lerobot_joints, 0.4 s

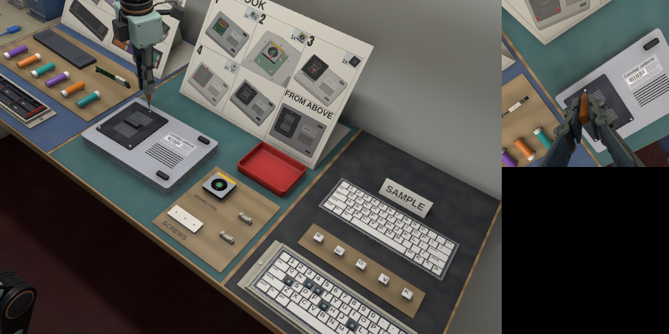R joints 0 40 7 91 -7 49 26, 573 42 115, 1 -1 -100, -29 -96 1, 11. Torso joints 371. Base. Camera 21 -596 739, 59 35 -73, 59 -80 9
{"j1.pos": 0.1, "j2.pos": 40.0, "j3.pos": 6.9, "j4.pos": 91.2, "j5.pos": -7.0, "j6.pos": 48.9, "j7.pos": 26.4, "grip.pos": 8, "t1.pos": 370.6, "forward.pos": 0.0, "left.pos": 0.0, "turn_left.pos": 0.0}

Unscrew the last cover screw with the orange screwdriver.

{"j1.pos": -8.7, "j2.pos": 40.8, "j3.pos": -5.2, "j4.pos": 89.4, "j5.pos": 3.1, "j6.pos": 50.5, "j7.pos": 74.2, "grip.pos": 4, "t1.pos": 370.9, "forward.pos": -0.2, "left.pos": 0.1, "turn_left.pos": 0.0}
